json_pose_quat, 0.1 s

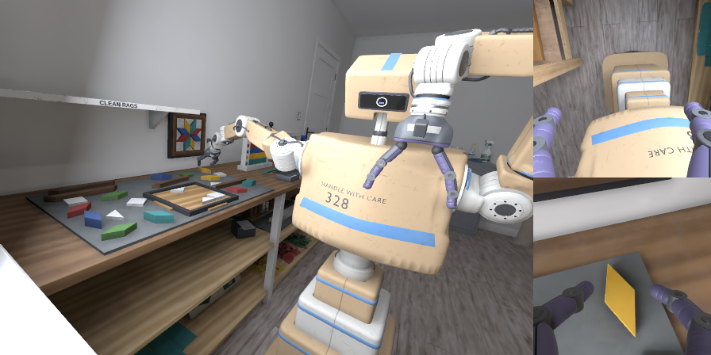R -223 -938 839, -22 -66 -71, -95 32 0, 60, tips 0 -38 146, 0 38 146. L 227 96 1032, 0 0 -100, -1 -100 0, 126, tips 0 75 146, 0 -74 147. Base. Camera 779 103 1145, -83 -51 -24, -54 83 11
{"right": {"position": [-0.223, -0.938, 0.839], "rotation": [0.308, 0.541, -0.751, 0.220], "gripper": 0.060, "thumb": [0.000, -0.038, 0.146], "index": [0.000, 0.038, 0.146]}, "left": {"position": [0.227, 0.096, 1.032], "rotation": [0.000, 1.000, -0.004, -0.001], "gripper": 0.126, "thumb": [0.000, 0.075, 0.146], "index": [0.000, -0.074, 0.147]}, "base": [0.000, 0.000, 0.000]}

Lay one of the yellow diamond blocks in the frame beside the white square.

{"right": {"position": [-0.223, -0.938, 0.840], "rotation": [0.309, 0.540, -0.751, 0.221], "index": [0.000, 0.039, 0.147]}, "left": {"position": [0.227, 0.097, 1.032]}}
